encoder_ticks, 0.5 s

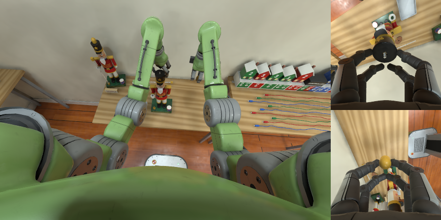R joints -8 10 73 29 59 -147 -104, 575 -129 386, 0 0 -100, -99 14 0, 20, tips 18 -19 146, 18 17 146, -18 7 143, -18 -6 143. L joints -14 13 55 58 68 -156 -34, 586 70 413, 17 -6 -98, 42 91 1, 51, tips 18 31 147, 18 -36 147, -18 -11 142, -18 11 142. Torso joints 837. Base. Camera 95 4 942, 43 3 -90, 8 -100 0
1957,2167,2883,2373,2724,372,860,20,18,-19,146,18,17,146,-18,7,143,-18,-6,143,1894,2192,2677,2713,2825,274,1666,51,18,31,147,18,-36,147,-18,-11,142,-18,11,142,837,0,0,2048

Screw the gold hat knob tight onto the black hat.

1957,2168,2882,2372,2724,372,860,5,18,-9,143,18,1,140,-18,2,141,-18,-1,141,1893,2193,2673,2715,2822,277,1663,55,18,34,147,18,-37,147,-18,-13,142,-18,13,142,837,0,0,2048
